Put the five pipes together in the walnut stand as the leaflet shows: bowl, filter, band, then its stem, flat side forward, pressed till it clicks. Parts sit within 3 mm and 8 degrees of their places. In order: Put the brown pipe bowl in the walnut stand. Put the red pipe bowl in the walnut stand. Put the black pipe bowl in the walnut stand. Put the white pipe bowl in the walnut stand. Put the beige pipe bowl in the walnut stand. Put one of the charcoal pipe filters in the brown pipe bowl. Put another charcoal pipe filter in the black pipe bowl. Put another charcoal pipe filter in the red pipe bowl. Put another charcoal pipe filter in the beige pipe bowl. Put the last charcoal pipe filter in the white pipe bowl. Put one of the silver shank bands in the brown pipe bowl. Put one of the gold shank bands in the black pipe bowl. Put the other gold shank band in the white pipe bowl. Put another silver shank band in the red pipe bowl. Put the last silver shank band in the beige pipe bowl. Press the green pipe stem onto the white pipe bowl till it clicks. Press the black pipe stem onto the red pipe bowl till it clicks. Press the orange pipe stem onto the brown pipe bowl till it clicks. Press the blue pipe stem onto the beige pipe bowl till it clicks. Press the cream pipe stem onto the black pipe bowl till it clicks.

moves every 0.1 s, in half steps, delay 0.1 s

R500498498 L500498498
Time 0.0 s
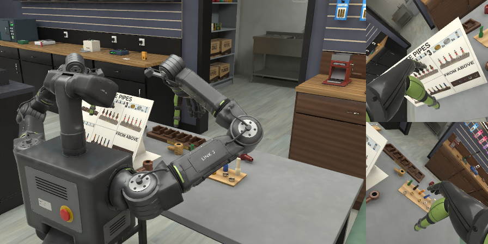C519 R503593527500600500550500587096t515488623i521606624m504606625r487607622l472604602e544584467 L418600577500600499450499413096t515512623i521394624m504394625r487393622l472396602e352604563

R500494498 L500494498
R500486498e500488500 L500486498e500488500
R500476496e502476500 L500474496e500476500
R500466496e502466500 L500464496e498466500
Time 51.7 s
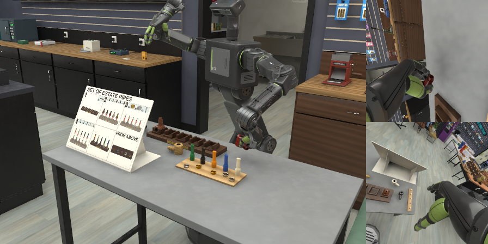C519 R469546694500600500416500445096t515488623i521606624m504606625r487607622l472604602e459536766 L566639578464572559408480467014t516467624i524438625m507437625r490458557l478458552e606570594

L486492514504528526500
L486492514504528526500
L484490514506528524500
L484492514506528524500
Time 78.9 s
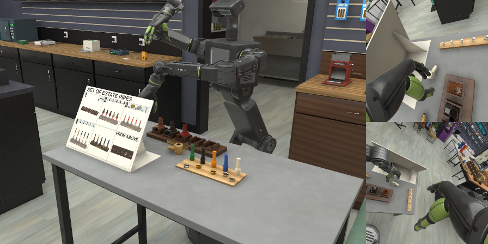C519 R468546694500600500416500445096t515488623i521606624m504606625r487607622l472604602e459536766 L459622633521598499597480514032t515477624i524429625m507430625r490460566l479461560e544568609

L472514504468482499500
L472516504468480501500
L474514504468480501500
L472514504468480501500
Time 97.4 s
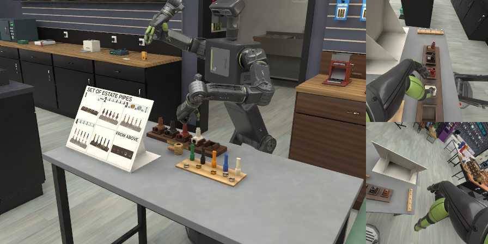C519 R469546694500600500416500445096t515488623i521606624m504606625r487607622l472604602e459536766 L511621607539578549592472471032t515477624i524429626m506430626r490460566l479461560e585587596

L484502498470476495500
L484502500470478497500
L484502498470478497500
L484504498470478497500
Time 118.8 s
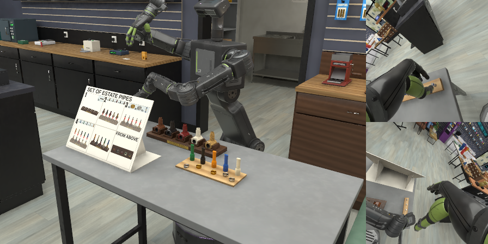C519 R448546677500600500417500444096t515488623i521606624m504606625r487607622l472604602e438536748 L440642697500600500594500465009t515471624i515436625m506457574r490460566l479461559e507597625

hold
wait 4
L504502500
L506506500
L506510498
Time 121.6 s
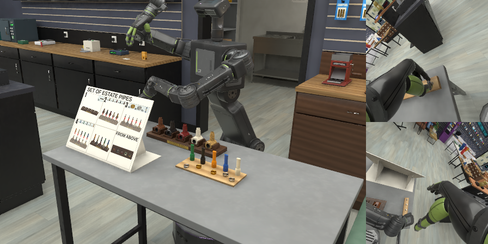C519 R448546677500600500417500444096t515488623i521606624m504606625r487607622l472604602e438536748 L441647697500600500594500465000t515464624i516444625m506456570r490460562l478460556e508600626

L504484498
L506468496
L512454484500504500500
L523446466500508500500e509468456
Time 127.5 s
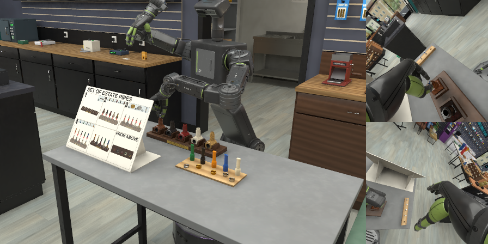C519 R448546677500600500417500444096t515488623i521606624m504606625r487607622l472604602e438536749 L473630647500600502569501428005t515468624i515439626m506456571r490459563l478460557e549588585

Lm500500502r500500502
Lm500500502l500501501
L500486504t500503500i500497500
L494464510r500501501l501501501e482478500
L478464528
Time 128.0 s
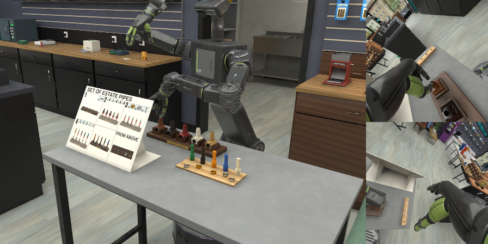C519 R448546677500600500417500444096t515488623i521606624m504606625r487607622l472604602e438536749 L472628648499600502569502428007t515469624i516437626m507456574r490459565l478461559e549587585

L453488551500502498500
L437510571500504498500
L431520577498504500500
L431524577498504502500
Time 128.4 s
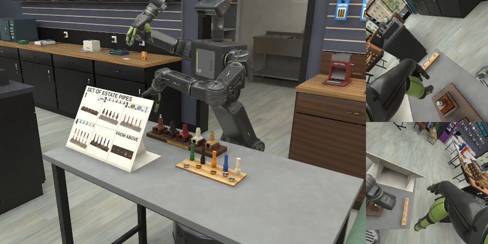C519 R448546677500600500417500444096t515488623i521606624m504606625r487607622l472604602e438536749 L461626659501600502568501427009t515471624i516436626m507456574r490460566l479461559e535586590

L433524579498504502500
L435524577498504502500e425506571
L433526575500504502500e433506575
L439530567500504502500e443510575
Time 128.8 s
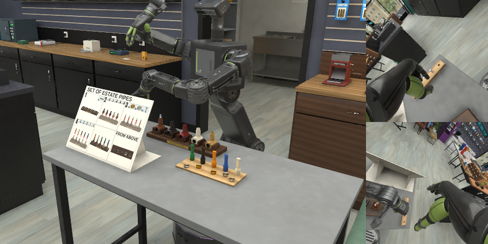C519 R448546677500600500417500444096t515488623i521606624m504606625r487607622l472604602e438536749 L445632676501600500566500425009t515471624i516436626m507456574r490460566l479461559e518588605

L449538557500504502500
L463536539
L484530518
L498520504
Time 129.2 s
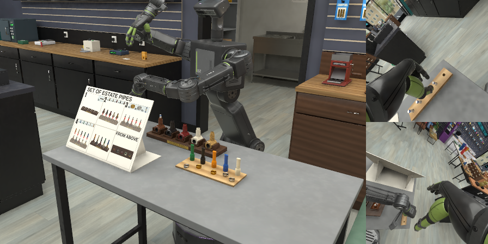C519 R447546678501600500417500444096t515488623i521606624m504606625r487607622l472604602e438536749 L435640687501600500564500423009t515471624i516436626m507456574r490460566l479461559e508591619

L504508498500500502500
hold
L502498500
hold
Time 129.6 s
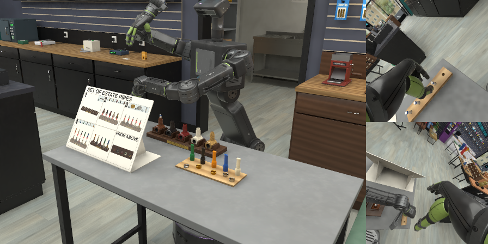C519 R448546677500600500417500444096t515488623i521606624m504606625r487607622l472604602e438536748 L435642687500600500564500423009t515471624i516436626m507456574r490460566l479461559e508593620

hold
hold
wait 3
L504502500500500502500
L506506500
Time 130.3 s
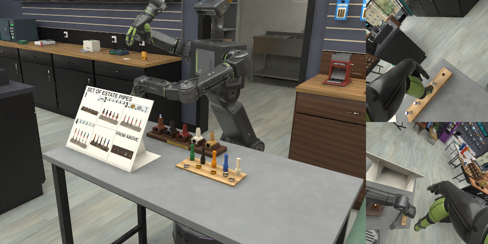C519 R448546677500600500417500444096t515488623i521606624m504606625r487607622l472604602e438536748 L435642687500600500564500423009t515471624i516436626m507456574r490460566l479461559e508593620

L506510500500502502500
L504512500
L504514500
L504514500t500499500i500501500
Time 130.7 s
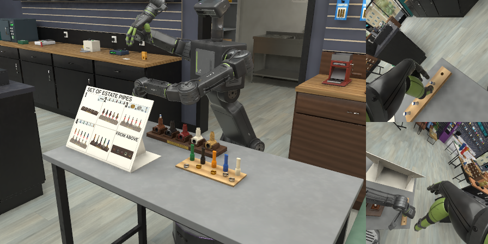C519 R448546677500600500417500444096t515488623i521606624m504606625r487607622l472604602e438536748 L435645687499600500563501422009t515471624i516436626m507456574r490460566l479461559e508594620

L502508500t500496499i500505499m500500499r500500499l500500499
L502504500t500498500i500503500m500500501r500500501l500500501
Lt500496500i500504499m500500499r500500499l500500499
Lt500500501i500499501m500500501r500500501l500500501
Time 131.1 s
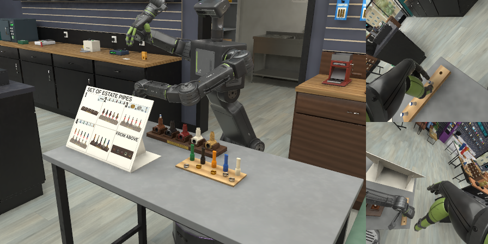C519 R448546677500600500417500444096t515488623i521606624m504606625r487607622l472604602e438536748 L435647687499600500563501422005t515468624i516439625m507456574r490460565l479461559e509595621

Lt500498499i500504499m500500499r500500499l500500499
Lt500497500i500503500m500500501r500500501l500500501
Lt500496500i500505500
hold
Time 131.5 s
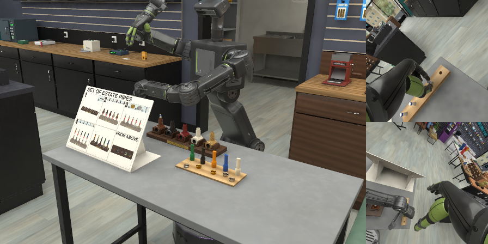C519 R448546677500600500417500444096t515488623i521606624m504606625r487607622l472604602e438536748 L435647687499600500563501422001t515466624i516442625m507456574r490460566l478461559e509595621

Lt500497500i501504500
Lt500499499i500502499
Lt500496499i501505498m500500498r500500498l501500498
Lm500500497r500500497
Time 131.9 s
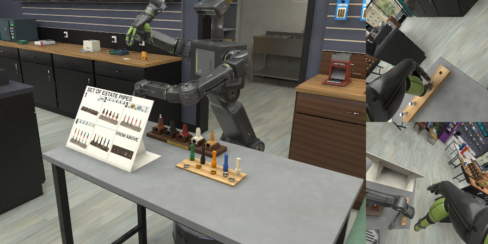C519 R448546677500600500417500444096t515488623i521606624m504606625r487607622l472604602e438536748 L435647687499600500563501422000t515465624i516444625m507456574r490460566l478461560e509595621

Ll501500497
Lt501495499m500500497r500500497l500500497
Lm500500497
L504496500m500500497r500499498l500499498
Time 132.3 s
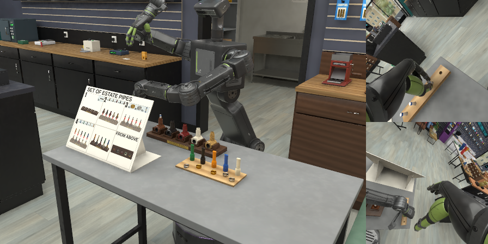C519 R448546677500600500417500444096t515488623i521606624m504606625r487607622l472604602e438536748 L435647687499600500563501422000t515464624i516444625m507456571r490460563l479461556e509595621

L504484500
L504468498
L506448498
L510436492
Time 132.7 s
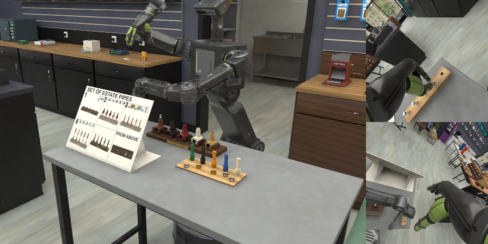C519 R448546677500600500417500444096t515488623i521606624m504606625r487607622l472604602e438536748 L436643687499600500563501422000t515464624i516444625m507456569r490459561l479460555e508594620

L522434478498498500500
L539436463e519466452
L555446449500498498500e535470437
L567456437500498498500
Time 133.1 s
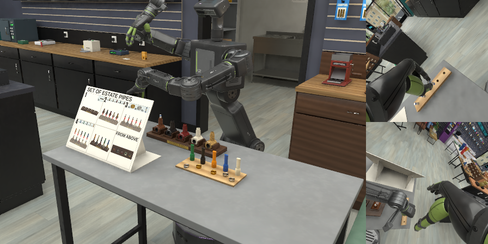C519 R448546677501600500417500444096t515488623i521606624m504606625r487607622l472604602e438536748 L441629681499600499564500423000t515464624i516444625m507456569r490459561l479460555e510587613

L571462431500498498500
L571466431500496498500
L571468431
L571466431500498498500
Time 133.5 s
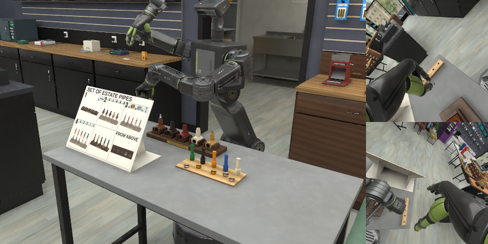C519 R448546677500600500417500444096t515488623i521606624m504606625r487607622l472604602e438536749 L458620665499600499566500425000t515464624i516444625m507456569r490459561l479460555e527583595

L571466431500498498500
L571466429498496498500e581476451
L571468429
L571472431500498498500
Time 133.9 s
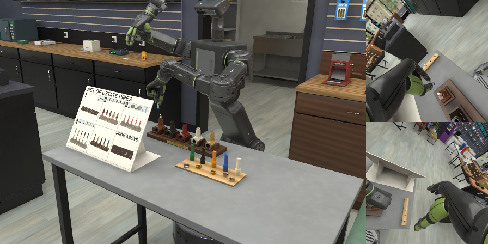C519 R448546677500600500417500444096t515488623i521606624m504606625r487607622l472604602e438536749 L471614651499600498568499427000t515464624i516444625m507456569r490459561l479460555e540580586

L571486433500498498500
L567500437500498498500
L549526455500498498500
L530548473
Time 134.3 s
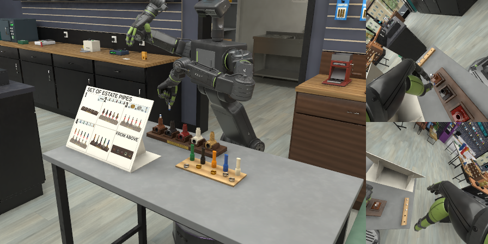C519 R448546677500600500417500444096t515488623i521606624m504606625r487607622l472604602e438536749 L486612637500600498569499428000t515464624i516444625m507456569r490459561l479460555e560578580

L514546488
L504532498
L500514502
hold
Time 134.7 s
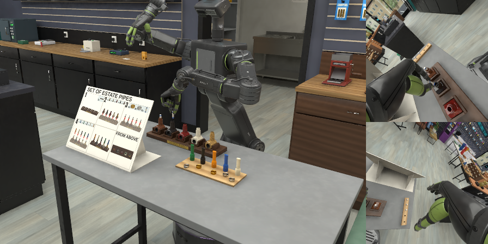C519 R448546677500600500417500444096t515488623i521606624m504606625r487607622l472604602e438536749 L489621635501600499569499428000t515464624i516444625m507456569r490459561l479460555e568581579

L502498502
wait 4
L500498504
hold
hold
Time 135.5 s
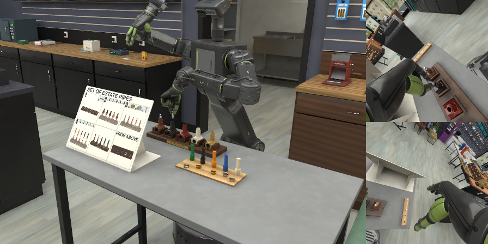C519 R448546677500600500417500444096t515488623i521606624m504606625r487607622l472604602e438536749 L488621635501600498569498428000t515464624i516444625m507456569r490459561l479460555e567581580

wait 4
L498506500498500498500
L496514500498500496500
hold
L502502502
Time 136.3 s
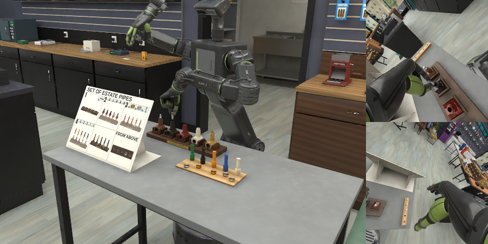C519 R448546677500600500417500444096t515488623i521606624m504606625r487607622l472604602e438536749 L488623635502600498569497428000t515464624i516444625m507456569r490459561l479460555e566582580

hold
L502498502
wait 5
L500500502
L500502502
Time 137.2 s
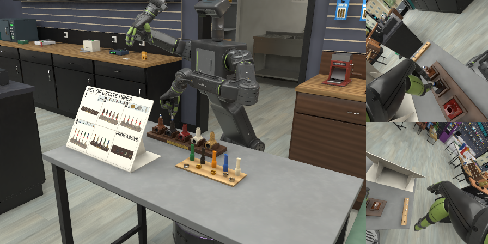C519 R448546677500600500417500444096t515488623i521606624m504606625r487607622l472604602e438536749 L488623635502600498569497428000t515464624i516444625m507456569r490459561l479460555e566582580

L500504502
L502506502
L502508502
L502508502
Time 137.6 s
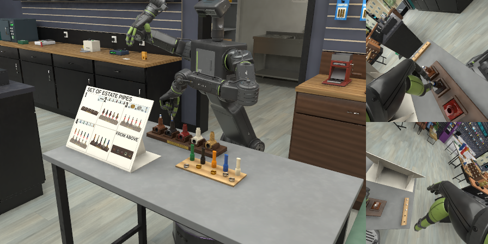C519 R448546677500600500417500444096t515488623i521606624m504606625r487607622l472604602e438536749 L488625635502600498569497428000t515464624i516444625m507456569r490459561l479460555e566583580

L502510500
L502512500
L500512502
L500512502
